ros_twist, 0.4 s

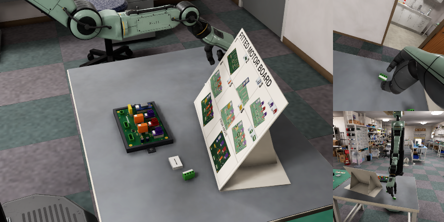R 834 17 56, 9 22 -97, 93 -37 0, 20, tips 19 29 149, 20 84 150, 8 52 90, -13 48 79. Base. Camera 160 -1238 819, 28 77 -57, 93 -36 -4

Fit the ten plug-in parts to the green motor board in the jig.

twist: {linear: {x: 0.022, y: 0.006, z: -0.059}, angular: {x: 0.00, y: 0.01, z: -0.01}}
gripper: {position: 0.006}
thumb: {thumb_x: 0.000, thumb_y: 0.011, thumb_z: -0.002}
index: {index_x: 0.002, index_y: -0.014, index_z: -0.002}
middle: {middle_x: 0.000, middle_y: 0.000, middle_z: 0.000}
ring: {ring_x: 0.000, ring_y: 0.000, ring_z: 0.000}
cmd_vel: {linear: {x: 0.000, y: 0.000}, angular: {z: 0.000}}
